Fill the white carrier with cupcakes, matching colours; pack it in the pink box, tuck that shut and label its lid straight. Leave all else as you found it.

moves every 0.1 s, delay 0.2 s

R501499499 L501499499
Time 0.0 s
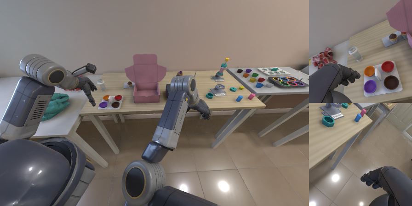C545 R548604333494600504598505518096t515488623i521606624m504606625r487607622l472604602e493586262 L424585347511599508535503406096t515512623i521394624m504394625r487393622l472396602e384585275

hold
R501498501501500501500
R503495505503499501500e503501504
R505492509505499501500e507504508
R506489512506498502500e509503511
R508485516507497503500e511501514
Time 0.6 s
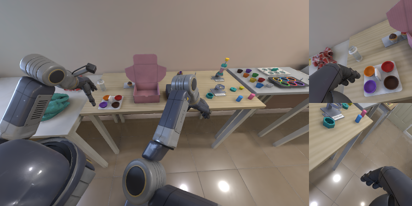C545 R549603335493600507598505519096t515488623i521606624m504606625r487607622l472604602e495586264 L424585347511599507535503406096t515512623i521394624m504394625r487393622l472396602e385585276

R510480519509497503500e514501517
R511477521511496503500e517503519
R512474523512495502500e520504520
R514470524512494501500e523502522
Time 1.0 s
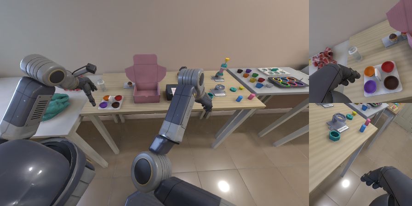C545 R552596343489598518597506524096t515488623i521606624m504606625r487607622l472604602e501587271 L424585347511599508535503406096t515512623i521394624m504394625r487393622l472396602e384585275

R515467524513493500500e527503523
R515465524514491499500e532505523
R515463523513489497500e535505522
R514463521512489496500e538504521
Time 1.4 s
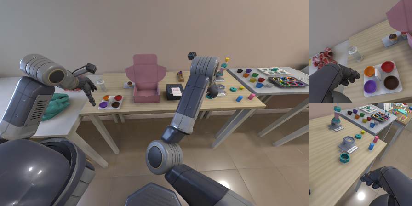C545 R558582355486593535594502534096t515488623i521606624m504606625r487607622l472604602e513588281 L424585347511599508535503406096t515512623i521394624m504394625r487393622l472396602e384585275

R513465519511488494500e541504519
R512467517510486493500e545504517
R511472515509485492500e548504514
R510477512507485491500e550504510
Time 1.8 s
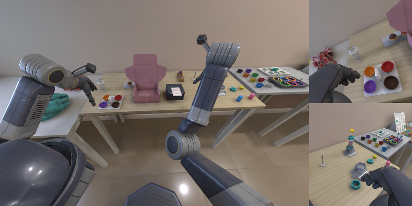C545 R564566365486587547586487550096t515488623i521606624m504606625r487607622l472604602e531590290 L424585347511599508535503406096t515512623i521394624m504394625r487393622l472396602e384585275

R509483510505484491500e552503507
R510488508503484491500e553501503
R511492505502484492500e553498500
R512496502501485494500e552498496
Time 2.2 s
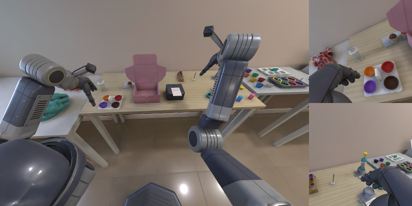C545 R568557371486585551569471567096t515488623i521606624m504606625r487607622l472604602e553590293 L424585347511599508535503406096t515512623i521394624m504394625r487393622l472396602e384585275

R514500500500485495500e551497492
R516503497499486497500e551496488
R517507494497487498500e549496484
R518511491496487499500e547494481
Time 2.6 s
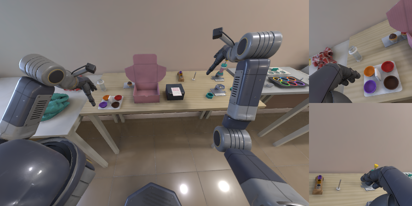C545 R573556373484587547548465580096t515488623i521606624m504606625r487607622l472604602e576589289 L423585347511599508535503406096t515512623i521394624m504394625r487393622l472396602e384585275

R518513488496488501500e544496477
R519516485495489502500e541496475
R519518483494490503500e538495473
R519518481494492505500e535495471
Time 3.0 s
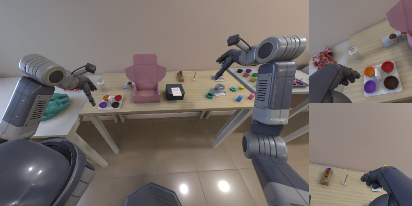C545 R580562368477590537532471590096t515488623i521606624m504606625r487607622l472604602e596587280 L423585347511599508535503406096t515512623i521394624m504394625r487393622l472396602e384585275

R519518479494493506500e531495470
R519518478494494507500e528494470
R518517477494495507500e524495471
R516515477494496508500e520496472
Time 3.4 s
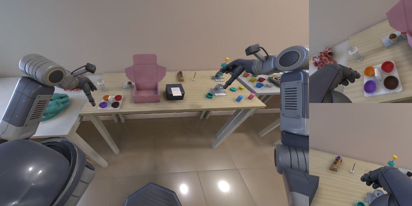C545 R588571360467591525523482596096t515488623i521606624m504606625r487607622l472604602e610585266 L423585347511599508535503406096t515512623i521394624m504394625r487393622l472396602e384585275

R515513478495497508500e517495474
R514511480496497508500e514496476
R513510481496498508500e511497479
R511508483497499507500e509497481
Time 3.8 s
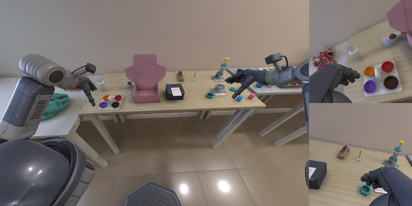C545 R595577350455588516519492598096t515488623i521606624m504606625r487607622l472604602e618584254 L423585347511599508535503406096t515512623i521394624m504394625r487393622l472396602e384585275

R509506485498500506500e508496483
R508504488498500505500e506497486
R506503490499500504500e504498491
R504502493499500502500e502499494
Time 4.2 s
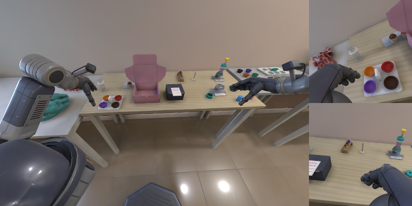C545 R599581343446584511518498598096t515488623i521606624m504606625r487607622l472604602e621583246 L423585347511599508535503406096t515512623i521394624m504394625r487393622l472396602e384585275

R502501496499500501500e501499497
R500500498
hold
hold
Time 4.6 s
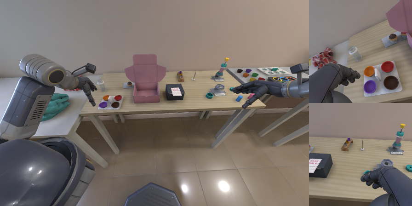C545 R601582341444582510518500598096t515488623i521606624m504606625r487607622l472604602e622582244 L423585347511599508535503406096t515512623i521394624m504394625r487393622l472396602e384585275

hold
hold
hold
R500499498
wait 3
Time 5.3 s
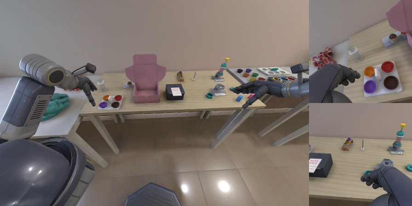C545 R601582341444582510518500598096t515488623i521606624m504606625r487607622l472604602e622582244 L423585347511599508535503406096t515512623i521394624m504394625r487393622l472396602e384585275

B503502503
B512508511
B524516523
B535524534
R496501505 B543530541
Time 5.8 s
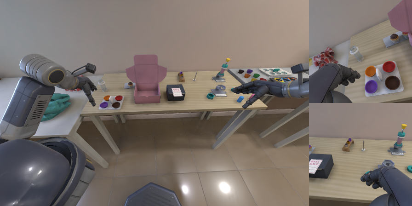C544 R601581341443582511518500598096t515488623i521606624m504606625r487607622l472604602e621582249 L423584348511599508535504406096t515512623i521394624m504394625r487393622l472396602e382585278

B546533544
B545532543
L499498496 B540529538
B532523531
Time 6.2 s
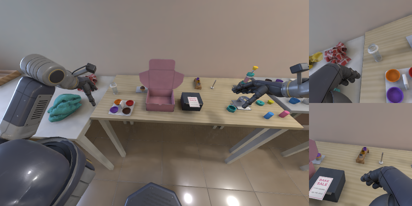C545 R600582341444582510518501598096t515488623i521606624m504606625r487607622l472604602e621582248 L423585347511599507535503406096t515512623i521394624m504394625r487393622l472396602e382585276

B521515521
B509506509
hold
hold
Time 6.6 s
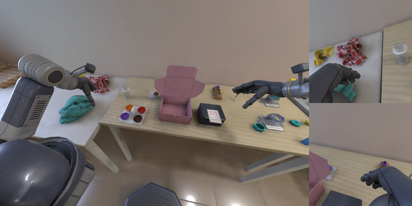C545 R600582340444582510518501598096t515488623i521606624m504606625r487607622l472604602e623582242 L423585346511599507535503406096t515512623i521394624m504394625r487393622l472396602e384585273

hold
hold
hold
hold
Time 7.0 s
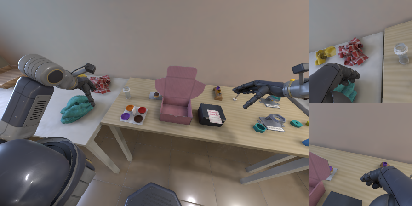C545 R600581341444582510518500598096t515488623i521606624m504606625r487607622l472604602e622582244 L423584347511599508535504406096t515512623i521394624m504394625r487393622l472396602e384585276

hold
hold
hold
hold
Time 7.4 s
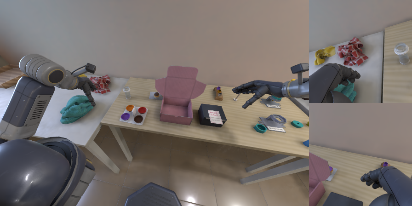C545 R600582341444582510518500598096t515488623i521606624m504606625r487607622l472604602e622582244 L423585347511599508535503406096t515512623i521394624m504394625r487393622l472396602e384585275

R500495499e500495501 L500495499e500495501
R500487499e500487501 L500487499e500487501
R500480499e500481501 L500480499e500481502
R500477499e500479502 L500477499e500478503
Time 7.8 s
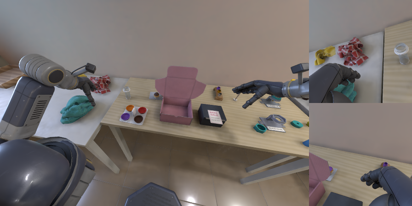C545 R600581341444582510518500598096t515488623i521606624m504606625r487607622l472604602e622581244 L423584347511599507535503406096t515512623i521394624m504394625r487393622l472396602e384583275

R499478499e500480502 L500478499e500479502
R499482499e499482501 L500482499e501483500
R500490499e499489499 L500490499e501490498
hold
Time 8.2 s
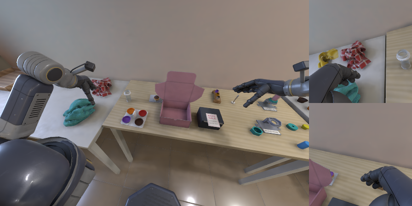C545 R600580341444582510518500598096t515488623i521606624m504606625r487607622l472604602e622580244 L423583347511599508535503406096t515512623i521394624m504394625r487393622l472396602e384583276

hold
hold
L500499499
hold
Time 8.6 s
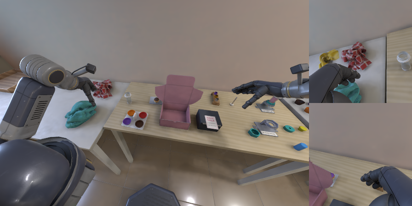C545 R600582341444582510518500598096t515488623i521606624m504606625r487607622l472604602e622582244 L423585347511599508535503406096t515512623i521394624m504394625r487393622l472396602e384585275

Lm500503500
Li498500500m500520498r500513502l500503502
Li496500500m500547483r501546492l502524507
Li495500500m502555459r502561468l506556494
Lm502539454r502549450l507561465
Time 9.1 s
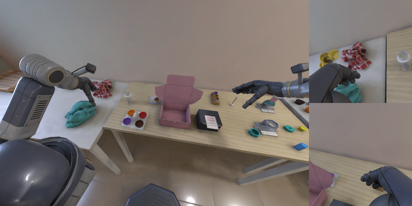C545 R600582341444582510518500598096t515488623i521606624m504606625r487607622l472604602e622582244 L423585347511599508535503406096t515512623i520394624m504407624r488402623l472398604e384585275

Li498500500m502515468r502521458l504537454
Ll501509465
Lm500500496l500500488
Lr500500495l501499495
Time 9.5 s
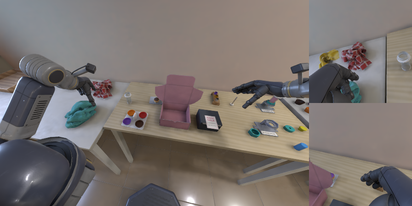C545 R600582341444582510518500598096t515488623i521606624m504606625r487607622l472604602e622582244 L423585347511599508535503406071t515512623i516395624m506456577r490460573l478462568e384585275

Lm500500499
Ri501500500r500487501l500497502 Lr500499497
Ri502500500m501500500r500460494l502476507
Ri502500500m502500500r502439468l506444494 Lr500500499
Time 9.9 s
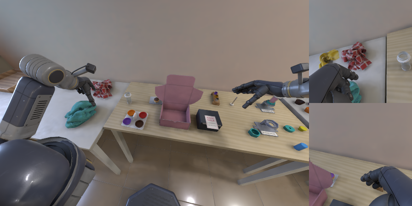C545 R600582341444582510518500598096t515488623i521606624m504606625r487606622l472604602e622582244 L423585347511599508535503406072t515512623i515395624m506456574r490460567l479461560e384585275

Rm502500500r503450451l507439465
Rr502476453l504463454
Rr501496474l501491465
Rr500500491l500500488
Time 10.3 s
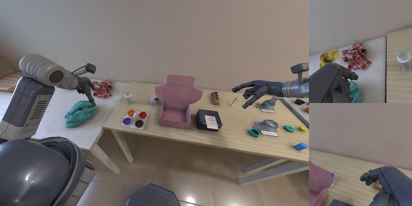C545 R600582341444582510518500598096t515488623i523606624m506606625r490541583l478540584e622582244 L423585347511599508535503406072t515512623i515394624m506456574r490460566l479461560e384585275

Rt500501501i501497501m500498500r500500498l501501495 Lt500498500i500501500
R499500499t500510501i501487501m500490500 L502501501500500499500t500490501i500509501
R498501501t500512501i500485501m500488500 L506504503501501498500t500487501i500512501
R496501503t500515501i500489500m500488500 L514508509501501495500t500485501i500516501
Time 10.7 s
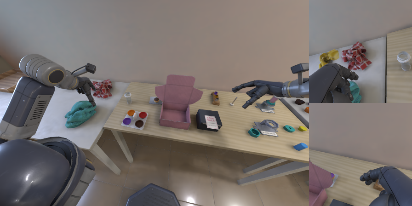C545 R600582341444582510518500598096t515489623i524604625m506605625r490540567l479539561e622582244 L423585347511599508535503406069t515511623i515396624m506456574r490460566l479461560e384585276

R495502506t500513500i500490500m500488500 L523513514501502493500t500487500i500513500
R493503509t500513500i500489500m500488500 L529517519502503491500t500492501i500508501r500500499l500500499
R491504511t500513500i500489500m500488500 L533520522503503489500t500497500i500501500r500499500l500500499e514521513
R489505513t500512500i500489500m500488500 L535521523503502488500t500493500i500506500e515521512
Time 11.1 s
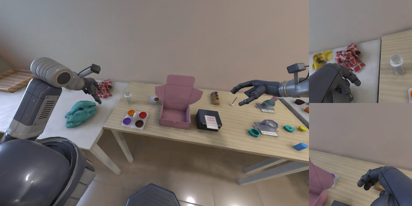C545 R599583343444582510518500598066t515507624i524586626m506589625r490540566l479539560e621583246 L431589352520598509532502405043t515493624i516414625m506456574r490460566l479461560e388591280

R487505515t500510500i500488500m500488500 L535521523503502488500t500485499i500515499m500500497r500500498l500500498e517522511
R485506517t500509500i500494500m500488500 L536521523503503488500t500501500i499500500m500501500r500501500l501500500e519523510
R485506518t500504500i500494500m500495500 L536521523504503488500t500505500m500500501l500500501e520523509
R485506519t500503500m500496500 L535521523504503488500i500492500r500500501e520522507
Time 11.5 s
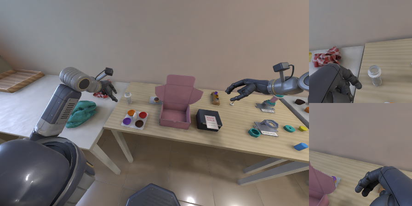C545 R593585350444582510518500598037t515520624i524572626m506573625r490540566l479539560e619582252 L448599363537592511529500404027t515483624i515424625m506456573r490460565l479461558e395600285

R485506519t500499500i500498500m500499500 L535521523503503488500
R485506518t500507499i499496499m500495499r500500499l500500499 L535521524503503488500
R486506517t500501500i500499500m500499500 L535522524503502488500
R487506515t500507499i500496499m500497499 L536522523503502489500
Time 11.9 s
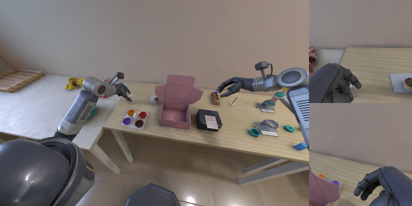C545 R587588359444582510518501598029t515524624i524568626m506568625r490540566l479539560e616582258 L464608374554583512524499403039t515490625i515416625m506456574r490460566l478461559e404609289

R489504513t500499500i500501500m500501500 L536521523503503489500e520511508
R491503510r500500501 L533519522503503489500e518508508
R493503508 L528517519503502490500e517508507
R495502505 L521513514503501492500e513506506
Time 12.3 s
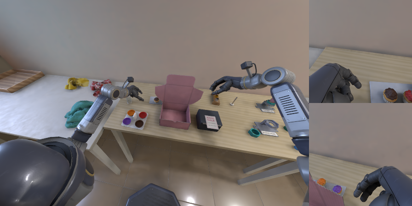C545 R581591365444582510518500598023t515528624i523566625m506566625r490540566l479539559e613582264 L481618385568572512519499402039t515490625i515416625m506456574r490460566l478461559e413615292

R496500503 L513507509502500495500
L506503504
L501500501
hold
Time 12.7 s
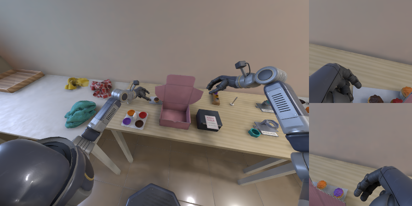C545 R579591368444582510518500598026t515526624i523567625m506567625r490540566l479539559e612581265 L490622390575565513517500402039t515490625i515416625m506456574r490460566l478461559e417616293

hold
R500500499
hold
hold
L500498498
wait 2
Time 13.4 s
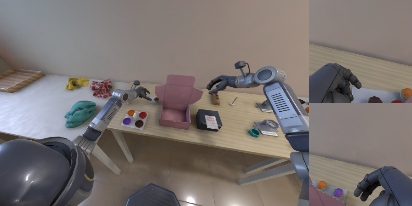C545 R579591368444582510518500598026t515526624i523567625m506567625r490540566l479539559e612582265 L490622391575565513518500402039t515490625i515416625m506456574r490460566l478461559e417616294

L503502501
L507506503500501499500
L512512506
L517516508
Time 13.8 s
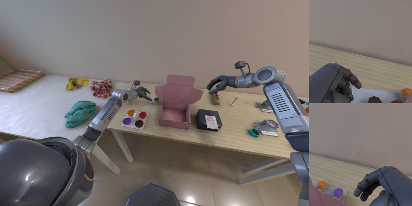C545 R579591368444582510518500598026t515526624i523567625m506567625r490540566l479539559e612582265 L491623391575565513517500402039t515490625i515416625m506456574r490460566l478461559e418617294

L519518509
L517518508
L513517505
L509515502
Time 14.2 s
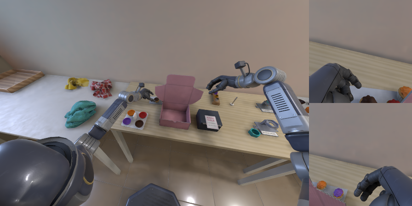C545 R579591368444582510518500598026t515526624i523567625m506567625r490540566l479539559e612582265 L498630395576564512517500401039t515490625i515416625m506456574r490460566l478461559e423617298

L505512501
L503508500
L501504499
hold
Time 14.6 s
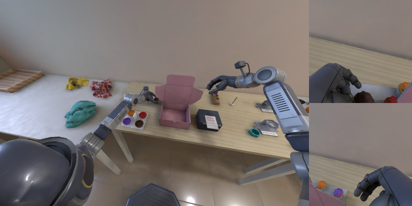C545 R579591368444582510518500598026t515526624i523567625m506567625r490540566l479539559e612582265 L502637397576564513517500401039t515490625i515416625m506456574r490460566l478461559e426618298

hold
L500499499
Lt500495500i500504500
Lt500488500i500512500
Lt500488500i500512500
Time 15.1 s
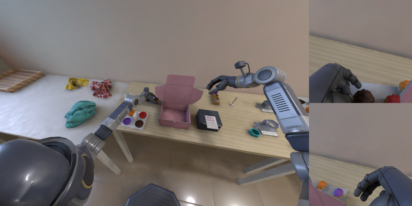C545 R579591368444582510518500598026t515526624i523567625m506567625r490540566l479539559e612582265 L502638397576564513517500401038t515490625i515417625m506456574r490460566l478461559e426618298

Lt500490500i500511500
Lt500499499i500503499m500500499
Lt500496499i500505499m500500497r500500497l501500498
L500498499i501505499
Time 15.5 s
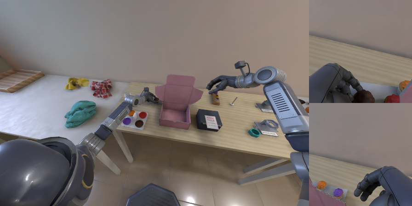C545 R579591368444582510518500598026t515526624i523567625m506567625r490540566l479539559e612582265 L502638397576564513517500401024t515481625i515427626m506456574r490460566l478461559e426618298

L500493499t501493499i501506499m500500497r500500497l501500497e497495504
L499486497m500500497r500500497
L495480489500495500500i500506499m500500497r500500497l500500498
L491479479500489500500m500500497r500500497l500500498
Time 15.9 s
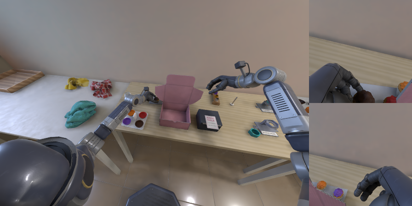C545 R579592368444582510518500598026t515526624i523567625m506567625r490540566l479539559e612582265 L502635396576564513517500401023t515480624i516428625m506456570r490460562l479461556e425617298

L488486471500485500500m500500497r500499498l500499498
L487494467500482500500
L487498465500481500500
L487499465500481500500t500494499m500500499r500499499l500499499
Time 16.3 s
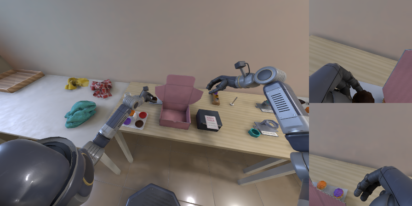C545 R579591368444582510518500598026t515526624i523567625m506567625r490540566l479539559e612582265 L497629386571564529538500407022t515479624i515429625m506456567r490460560l479460554e429627286

L487498465500482500500e522517463
L488496465500482500500e521513466
L489495465500481500500
L489495465500481500500
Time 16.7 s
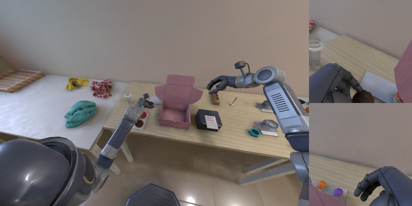C545 R579591368444582510518500598026t515526624i523567625m506567625r490540566l479539559e612582265 L491627371560564548562500422021t515479624i515429625m506456566r490459559l478459553e439635268

L489495466499482500500
L488496466499482500500
L485498467500481500500
L484500468500481500500
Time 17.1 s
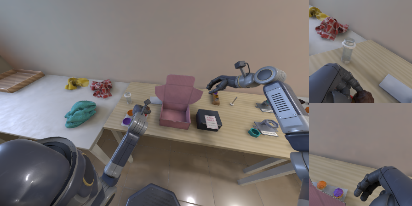C545 R579591368444582510518500598026t515526624i523567625m506567625r490540566l479539559e612582266 L485625357544564563582499443021t515479624i515429625m506456566r490459559l478459553e448637255

L483502470500482501500
L483503472499483501500e511497477
L486503478499487500500e509497483
L490502486500491500500
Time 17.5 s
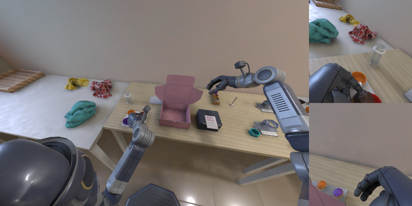C545 R579591368444582510518500598026t515526624i523567625m506567625r490540566l479539559e611582266 L476625345525564573595500467021t515478624i515429625m506456566r490459559l478459553e454636244

L495501493
L498501498500499500500i501506500r499499499
hold
hold
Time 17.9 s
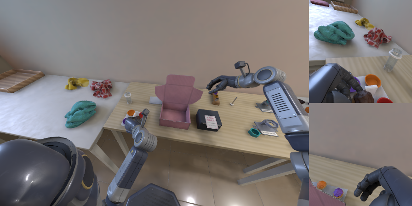C545 R579592368444582510518500598026t515526624i523567625m506567625r490540566l479539559e611582266 L474626341519564575597500475021t515478624i515429625m506456566r490458559l478459553e455636240

Lt501494500i500507499
hold
L499500499
L499501499
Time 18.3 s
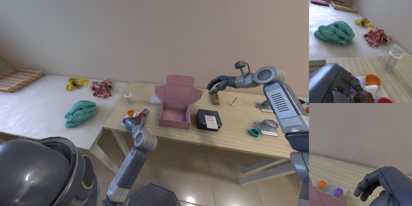C545 R579591368444582510518500598026t515526624i523567625m506567625r490540566l479539559e611582266 L474626341519564574597500475020t515479624i515430626m506456566r490458558l478459553e455636240

hold
hold
hold
L499504501
L500509502
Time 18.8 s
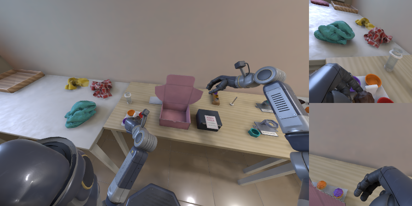C545 R579591368444582510518500598026t515526624i523567625m506567625r490540566l479539559e611582266 L474626341519564574597500475020t515478625i515430626m506456566r490458558l478459553e455635240

L500514503
L500518503
L500518502
L500516500
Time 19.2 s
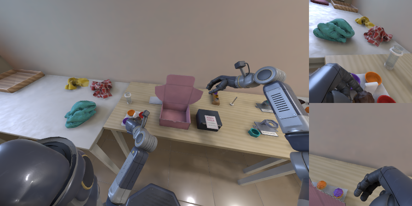C545 R579592368444582510518500598026t515526624i523567625m506567625r490540566l479539559e611582266 L474631343519564574597500475020t515478625i515430626m506456566r490458558l478459553e457634236

L499512499499499500500
L499507499
L499503499500500500500
L499501499
